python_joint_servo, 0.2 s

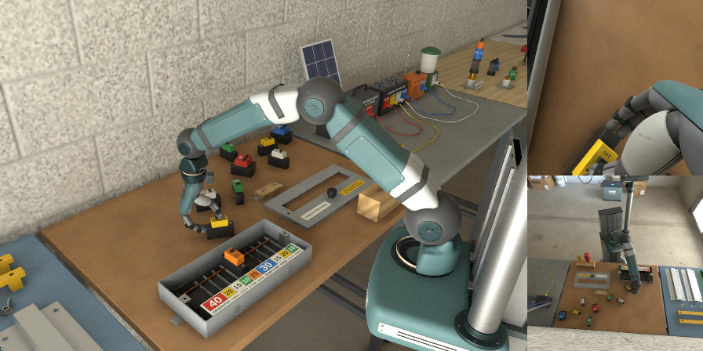R joints 0 44 79 57 -36, 604 -8 853, -48 -36 -80, 64 47 -60, 42, tips 15 17 124, 21 74 125, 4 74 125. Torso joints 551. Base. Camera 89 872 1588, 33 -80 -50, -92 -39 2
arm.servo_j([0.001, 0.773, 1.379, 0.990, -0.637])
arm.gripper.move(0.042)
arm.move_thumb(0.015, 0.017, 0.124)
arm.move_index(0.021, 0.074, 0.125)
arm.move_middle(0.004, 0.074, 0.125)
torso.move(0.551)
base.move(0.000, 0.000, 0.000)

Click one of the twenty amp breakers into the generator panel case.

arm.servo_j([0.040, 0.787, 1.355, 1.001, -0.283])
arm.gripper.move(0.027)
arm.move_thumb(0.015, 0.024, 0.124)
arm.move_index(0.021, 0.070, 0.125)
arm.move_middle(0.004, 0.072, 0.125)
